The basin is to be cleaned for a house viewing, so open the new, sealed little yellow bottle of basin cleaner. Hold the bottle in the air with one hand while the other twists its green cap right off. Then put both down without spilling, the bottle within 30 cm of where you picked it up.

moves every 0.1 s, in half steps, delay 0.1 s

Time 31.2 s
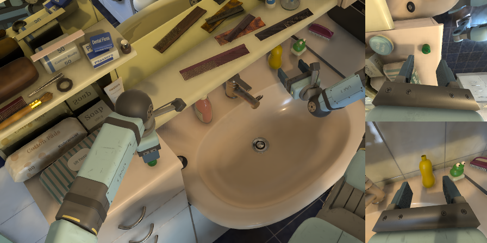C560 R567815476459508591591500541069e631723416 L461739368500600500537500407052e434688271

hold
L500500500
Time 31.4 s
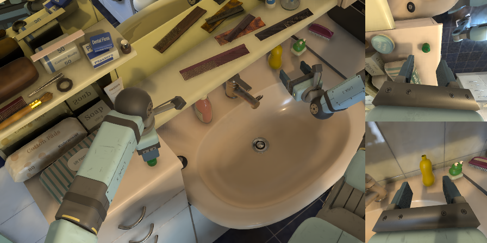C560 R568814476459508591591500541069e631723415 L461738368500600500537500407052e434688271

hold
hold
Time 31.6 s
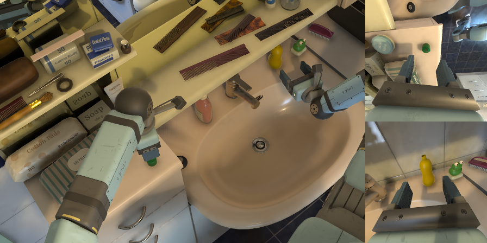C560 R568815476459508591591500541069e631723415 L461738368500600500537500407052e434688271

hold
hold
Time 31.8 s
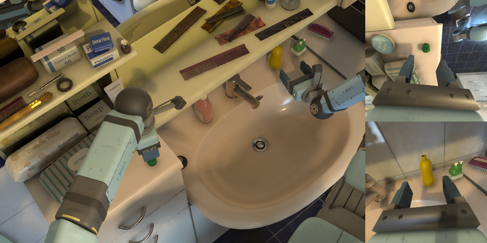C560 R568814476459508591591500541069e631723415 L461738368500600500537500407052e434688271

hold
hold
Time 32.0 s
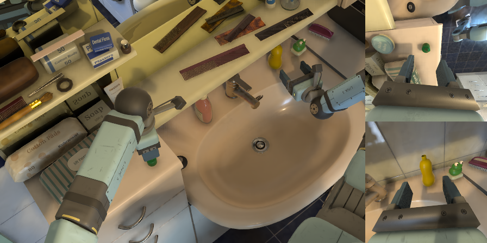C560 R568814476459508591591500541069e631723415 L461738368500600500537500407052e434688271

hold
hold
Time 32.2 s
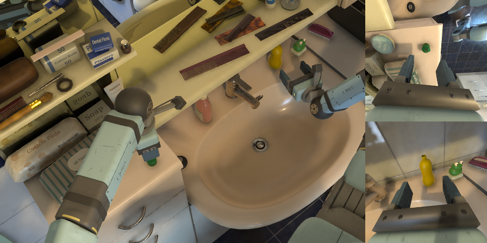C560 R568814476459508591591500541069e631723415 L461738368500600500537500407052e434688271

done
